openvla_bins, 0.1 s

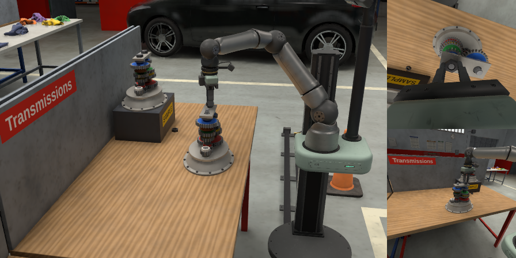R 69 -112 1828, 2 92 39, 15 39 -91, 29. Camera 863, -2 -92 -39

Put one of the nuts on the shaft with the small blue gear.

128 128 128 129 168 145 0
